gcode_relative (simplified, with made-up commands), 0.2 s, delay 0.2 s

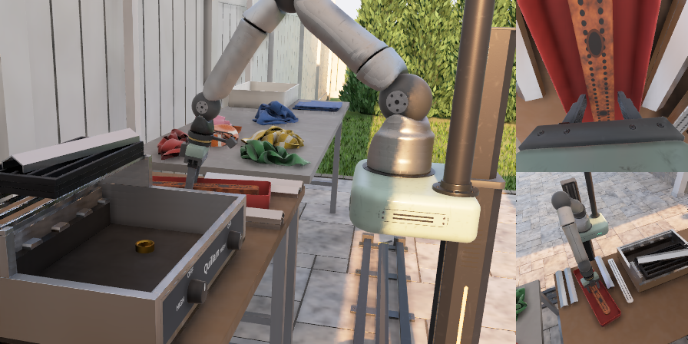R 579 -91 22, 18 4 -98, -15 99 1, 58. Camera 111 1259 441, 20 -95 -26, -98 -21 3

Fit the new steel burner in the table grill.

G91 G1 X1.2 Y18.4 Z26.4 A-0.1 B0.5 C-1.5 S57.6
